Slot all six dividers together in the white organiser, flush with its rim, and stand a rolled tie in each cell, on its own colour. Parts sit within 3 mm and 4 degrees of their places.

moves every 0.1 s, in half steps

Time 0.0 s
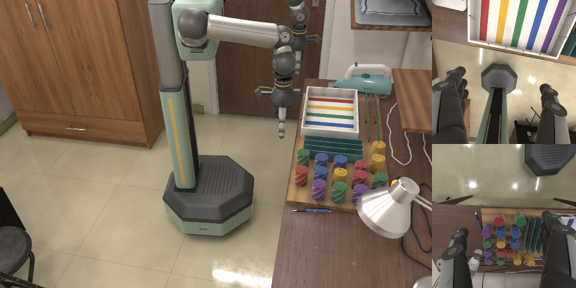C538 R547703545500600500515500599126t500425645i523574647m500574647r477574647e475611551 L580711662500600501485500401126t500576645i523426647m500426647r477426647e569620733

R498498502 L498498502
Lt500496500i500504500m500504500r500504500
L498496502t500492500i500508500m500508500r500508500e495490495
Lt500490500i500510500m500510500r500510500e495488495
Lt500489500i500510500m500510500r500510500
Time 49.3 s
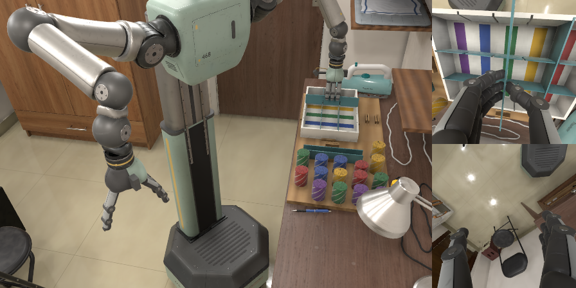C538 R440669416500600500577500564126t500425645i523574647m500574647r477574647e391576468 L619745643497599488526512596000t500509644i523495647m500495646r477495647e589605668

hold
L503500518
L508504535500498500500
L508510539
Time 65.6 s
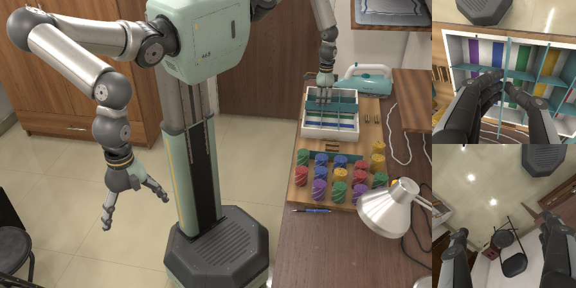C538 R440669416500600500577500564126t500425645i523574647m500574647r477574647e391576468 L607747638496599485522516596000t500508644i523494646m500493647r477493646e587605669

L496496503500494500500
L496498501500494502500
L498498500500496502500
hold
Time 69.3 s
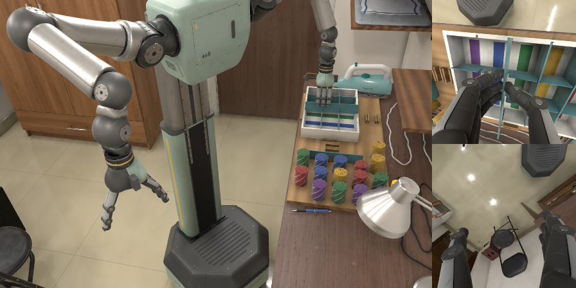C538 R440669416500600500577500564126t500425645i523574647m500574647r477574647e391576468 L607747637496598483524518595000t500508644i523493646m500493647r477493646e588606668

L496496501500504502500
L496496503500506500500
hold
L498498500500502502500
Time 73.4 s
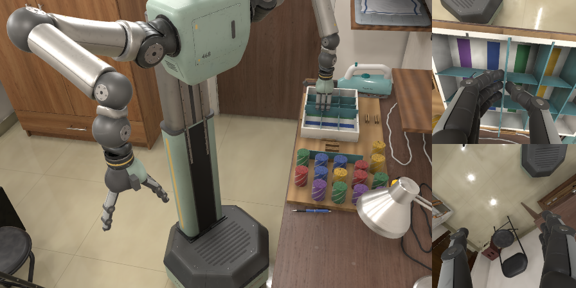C538 R440669416500600500577500564126t500425645i523574647m500574647r477574647e391576468 L607752637499600495524505597002t500511645i523492646m500491647r477491647e591611666

Lt500507500i500494500m500494500r500494500
hold
L498498502t500504500
Li500498500
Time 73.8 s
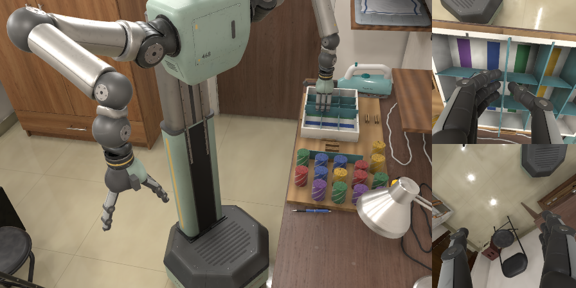C538 R440669416500600500577500564126t500425645i523574647m500574647r477574647e391576468 L607752637499600495524505597013t500516645i523486646m500486647r477486647e591611666

hold
L498496500i500499500
L498484500
L504472501
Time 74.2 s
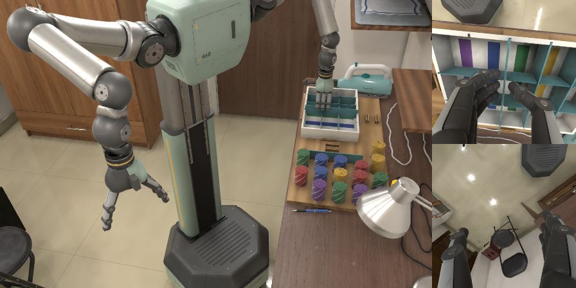C538 R440669416500600500577500564126t500425645i523574647m500574647r477574647e391576468 L607750637499600495524505597014t500517645i523485646m500485647r477485647e591609666

L525466504504500499500
L546468509506502499500
L550482508506502499500
L537496504504500499500
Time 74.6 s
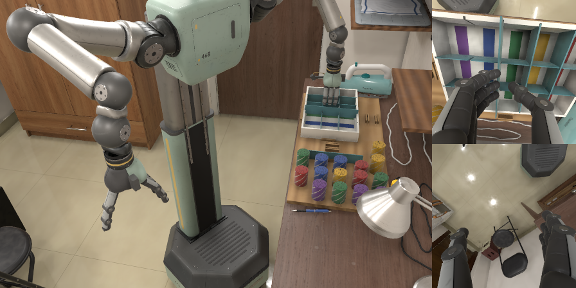C538 R440669416500600500577500564126t500425645i523574647m500574647r477574647e391576468 L616745638500600499525501597014t500517645i523485646m500485647r477485647e590608667

L518508501
L505514503502500500500
L498518502
L498520500
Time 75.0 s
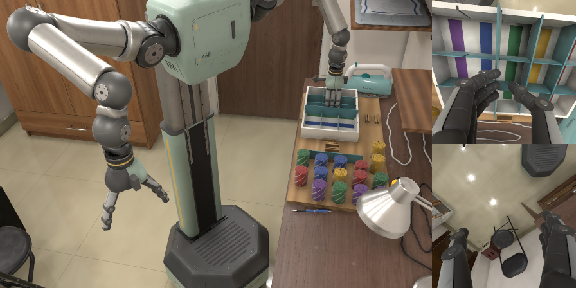C538 R440669416500600500577500564126t500425645i523574647m500574647r477574647e391576468 L618749638500600500525500597013t500517645i523486646m500485647r477485647e592610665

L498522500
L498522500m500499500
L498522500i500498501m500498500
L498524500
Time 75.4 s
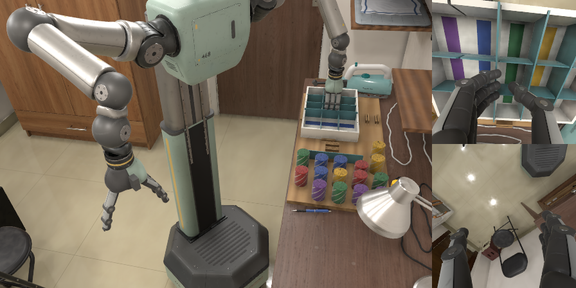C538 R440669416500600500577500564126t500425645i523574647m500574647r477574647e391576468 L618753638500600500525500597013t500517645i523486646m500486646r477486646e594613663

L498522500
L498518500
L498512500m500498501
Li500497501m500497501
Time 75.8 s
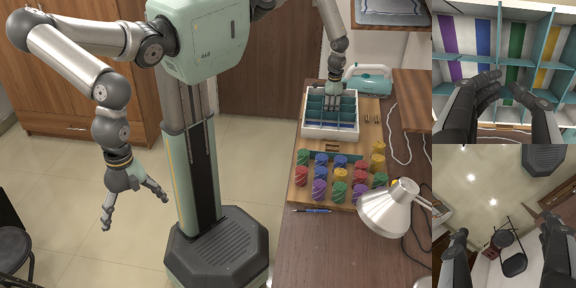C538 R439669415500600500577500564126t500425645i523574647m500574647r477574647e391576468 L617755638500600500525500597012t500517645i523487645m500487645r477487646e595615662

Li500496502m500496502r500497501
L500510500
Lm500495502r500496502
Li500495502
L498506500i500494503m500494503r500495502
L498490500
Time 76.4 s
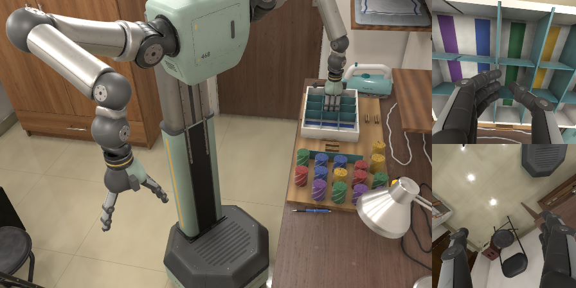C538 R440669415500600500577500564126t500425645i523574647m500574647r477574647e391576468 L617755638500600500525500597013t500517645i523486646m500486646r477486646e595615662

L497472492i500494503r500495502
L485468460496500501500m500496501r500499500
L471474424492500501500i500501499m500501499r500502499
L464486405490500502500i500503498m500503498
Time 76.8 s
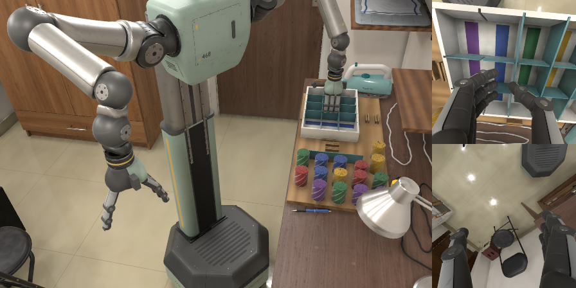C538 R440668416500600500577500564126t500425645i523574647m500574647r477574647e391576468 L614750627499600496525504597017t500517645i523482648m500482648r477484647e594612663

L463494397490500502500
L463500397488500502500i500502499
L465500398488500504500m500501500
L463500399488500504500
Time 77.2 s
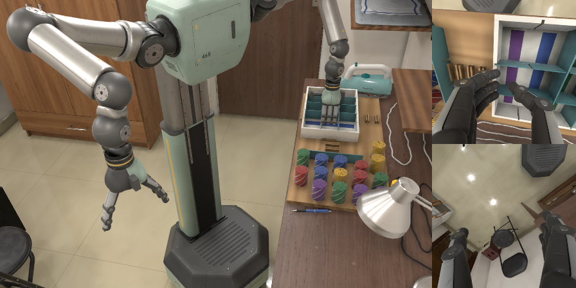C538 R440669416500600500577500564126t500425645i523574647m500574647r477574647e391576468 L606749604497599488525512596015t500517645i523485647m500484646r477485646e598618659

L463500401490500502500
L461500399490500502500
L463500399488500502500
L463500401488500504500
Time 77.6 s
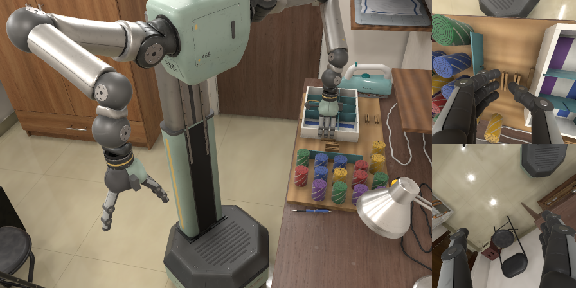C538 R440669416500600500577500564126t500425645i523574647m500574647r477574647e391576468 L598750581495598480524520595014t500517645i523485647m500485647r477485646e602625652

L466500402488500504500e524536451
L474500425492500501500e521526456
L481498448494500501500
L488500476
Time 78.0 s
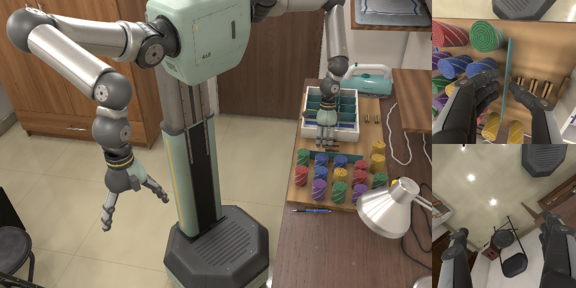C538 R440669415500600500577500564126t500425645i523574647m500574647r477574647e391576468 L592750566494597475524525594014t500517645i523485647m500485647r477485646e607632643

hold
hold
hold
hold
hold
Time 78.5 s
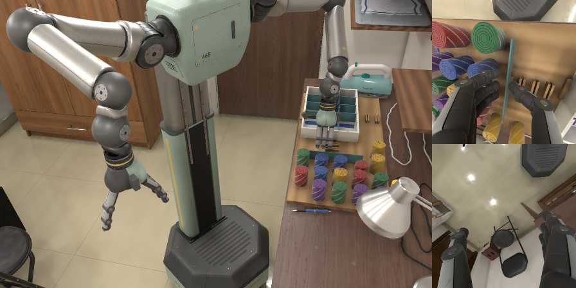C538 R440669416500600500577500564126t500425645i523574647m500574647r477574647e391576468 L592750566494597475524526594014t500517645i523485647m500485647r477485646e607632642

L498506500506500499500
L498514500513502496500
L500526498517502495500
L502536498517500495500
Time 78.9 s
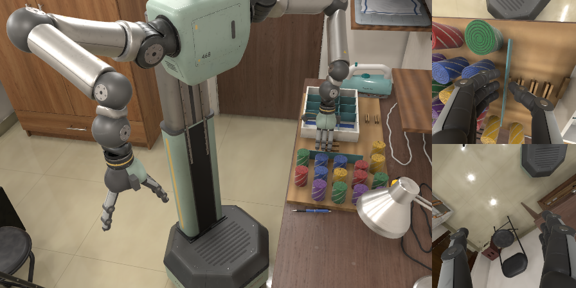C538 R440669416500600500577500564126t500425645i523574647m500574647r477574647e391576468 L592753566495598483525517595014t500517645i523485647m500485647r477485646e609636637

L500536500512500496500
L498532502
L499520504
L498508502
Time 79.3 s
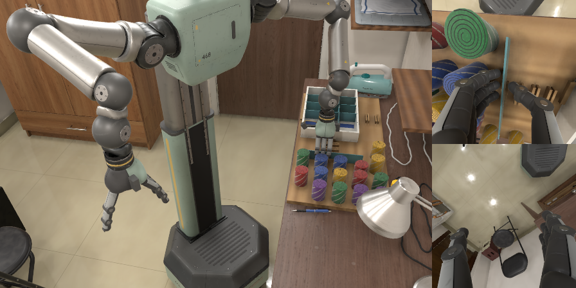C538 R440669415500600500577500564126t500425645i523574647m500574647r477574647e391576468 L592760566497599488526512596014t500517645i523485647m500485646r477485646e609641631

hold
hold
Lt500499500i500502500m500502500r500501500
Lt500495500i500505500m500505500r500505500
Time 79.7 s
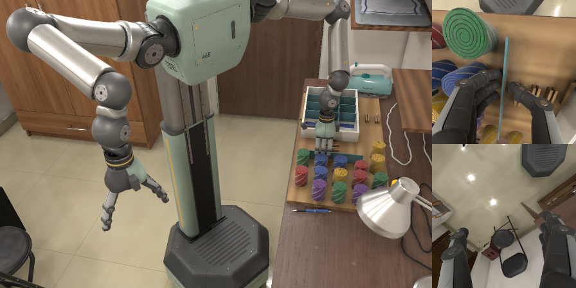C538 R440669415500600500577500564126t500425645i523574647m500574647r477574647e391576468 L592760566497599488526512596014t500517645i523485646m500485647r477485646e609641631

hold
Lt500495500i500505500m500505500r500505500
Lt500495500i500505500m500505500r500505500
Lt500495500i500505500m500505500r500505500
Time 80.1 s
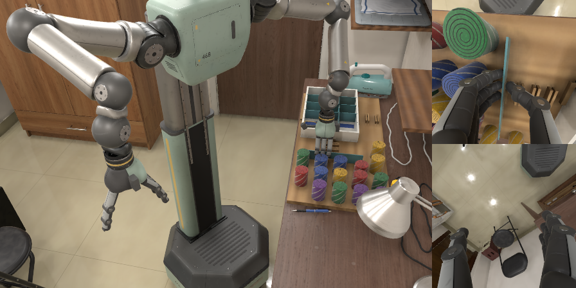C538 R440669416500600500577500564126t500425645i523574647m500574647r477574647e391576468 L592760566497599488526512596003t500511645i523491647m500491647r477490647e609641631

Lt500495500i500505500m500505500r500505500
Lt500496498i500502499m500502499r500502499
Lt500487493i500506497m500507497r500506497
Lt500478487i500511494m500511494r500511494
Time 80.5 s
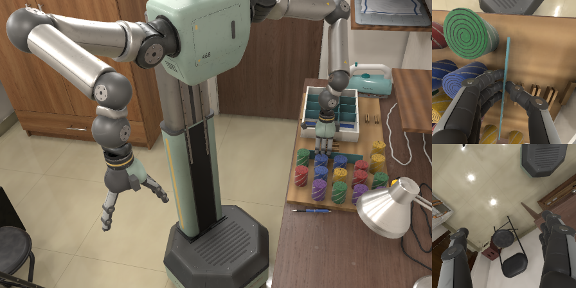C538 R440669415500600500577500564126t500425645i523574647m500574647r477574647e391576468 L592760566497599488526512596000t500509645i523493647m500493647r477493647e609641631

L498496502t500476486i500513494m500513494r500512494
L498480502i500513494m500514494r500513494
L501460506m500513494
L505440528
